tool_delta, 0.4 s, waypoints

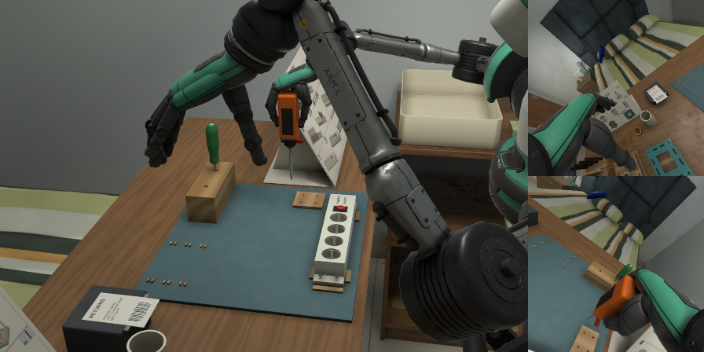R 35 534 1322, -8 100 -3, -97 -7 22, 36, tips 15 15 124, 23 66 126, 6 66 126, -10 43 56, -22 42 51. L -74 313 679, 0 100 1, 98 0 -20, 96, tips 15 12 123, 21 -106 124, 4 -106 125, -13 -107 122, -28 -104 102. Base. Camera 775, -1 45 89, 100 3 0

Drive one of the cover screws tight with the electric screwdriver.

R481397510501500499485t503535490i497479493m499479490r500500500l500500500 L500501500500500500500 B500500500
